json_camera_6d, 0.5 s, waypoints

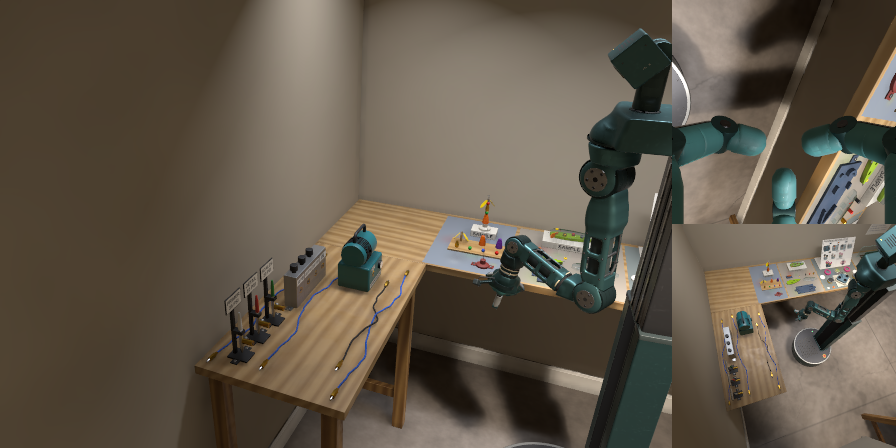R 560 243 1875, 11 51 85, 47 -78 41, 30, tips 0 -23 137, 20 12 136, -20 11 137. Base. Camera 1930, 1 -90 -43
{"arm": {"position": [0.560, 0.243, 1.875], "rotation": [-0.877, -0.352, 0.327, 0.467, -0.783, 0.412], "gripper": 0.030, "thumb": [0.000, -0.023, 0.137], "index": [0.020, 0.012, 0.136], "middle": [-0.020, 0.011, 0.137]}, "base": [0.000, 0.000, 0.000]}

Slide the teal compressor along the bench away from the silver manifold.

{"arm": {"position": [0.560, 0.243, 1.876], "rotation": [-0.877, -0.351, 0.327, 0.467, -0.783, 0.412], "gripper": 0.030, "thumb": [0.000, -0.023, 0.137], "index": [0.020, 0.012, 0.136], "middle": [-0.019, 0.012, 0.137]}, "base": [0.046, 0.001, 0.041]}
